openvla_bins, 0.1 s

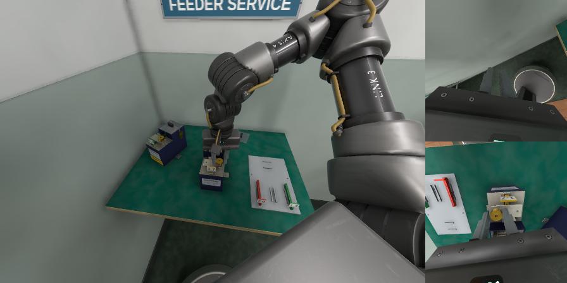R 25 65 501, 0 75 66, -100 2 -2, 29. L -335 134 157, -47 79 39, 65 1 76, 16. Base. Head -26 42. Camera 526, 0 -75 -66

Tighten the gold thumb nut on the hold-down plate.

128 128 128 128 129 129 0 128 128 128 128 128 128 37 128 128 128 128 128
